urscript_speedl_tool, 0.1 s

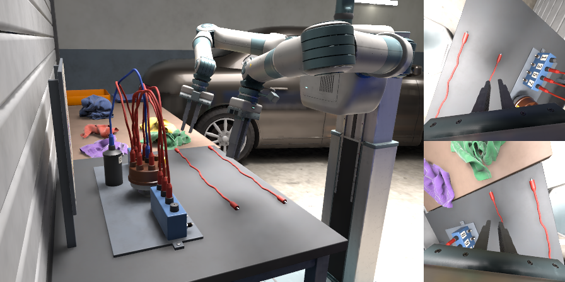R -96 345 1347, -28 96 -8, 96 27 -10, 22. L 72 331 992, -24 96 -16, -54 -27 -80, 22. Base. Camera 471, 1 28 96, 100 -2 0

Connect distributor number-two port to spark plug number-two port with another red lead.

speedl(in_tool([0.057, 0.121, 0.001, -0.11, 0.54, -0.43]), a=5) # right
rq_move(211) # right
speedl(in_tool([0.088, -0.105, 0.018, 0.05, 0.45, 0.50]), a=5) # left
rq_move(211) # left
set_base([0.000, 0.000, 0.00])
